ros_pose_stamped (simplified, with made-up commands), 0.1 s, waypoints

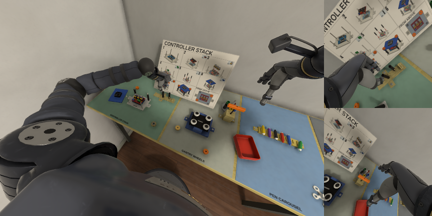R 524 -158 1093, 0 0 -100, 100 0 0, 96, tips 15 -12 123, 21 106 124, 4 106 125, -13 107 122, -28 104 102. L 556 249 902, 0 0 -100, -99 16 0, 10, tips 15 -29 124, 15 -65 126, 6 -44 74, -10 -40 66, -22 -39 60. Head 27 53. Camera 116 33 1361, 53 27 -80, 45 -89 0
right_pose: {position: {x: 0.5239, y: -0.1580, z: 1.0928}, orientation: {x: -0.707, y: -0.707, z: 0.000, w: 0.000}}
right_gripper: {position: 0.0960}
right_thumb: {thumb_x: 0.0149, thumb_y: -0.0120, thumb_z: 0.1231}
right_index: {index_x: 0.0211, index_y: 0.1056, index_z: 0.1242}
right_middle: {middle_x: 0.0040, middle_y: 0.1063, middle_z: 0.1253}
right_ring: {ring_x: -0.0125, ring_y: 0.1067, ring_z: 0.1216}
right_little: {little_x: -0.0281, little_y: 0.1043, little_z: 0.1022}
left_pose: {position: {x: 0.5556, y: 0.2488, z: 0.9022}, orientation: {x: -0.646, y: 0.763, z: -0.001, w: 0.000}}
left_gripper: {position: 0.0103}
left_thumb: {thumb_x: 0.0153, thumb_y: -0.0291, thumb_z: 0.1242}
left_index: {index_x: 0.0155, index_y: -0.0652, index_z: 0.1259}
left_middle: {middle_x: 0.0064, middle_y: -0.0436, middle_z: 0.0744}
left_ring: {ring_x: -0.0097, ring_y: -0.0402, ring_z: 0.0658}
left_little: {little_x: -0.0217, little_y: -0.0392, little_z: 0.0596}
head: {pan: 0.471, tilt: 0.931}

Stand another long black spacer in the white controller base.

right_pose: {position: {x: 0.5241, y: -0.1578, z: 1.0931}, orientation: {x: -0.707, y: -0.707, z: 0.000, w: 0.000}}
left_pose: {position: {x: 0.5554, y: 0.2487, z: 0.8849}, orientation: {x: -0.644, y: 0.765, z: 0.000, w: 0.001}}
left_gripper: {position: 0.0097}
left_thumb: {thumb_x: 0.0152, thumb_y: -0.0292, thumb_z: 0.1242}
left_index: {index_x: 0.0148, index_y: -0.0658, index_z: 0.1259}
left_middle: {middle_x: 0.0064, middle_y: -0.0428, middle_z: 0.0739}
left_ring: {ring_x: -0.0097, ring_y: -0.0411, ring_z: 0.0659}
left_little: {little_x: -0.0215, little_y: -0.0392, little_z: 0.0597}
head: {pan: 0.459, tilt: 0.932}
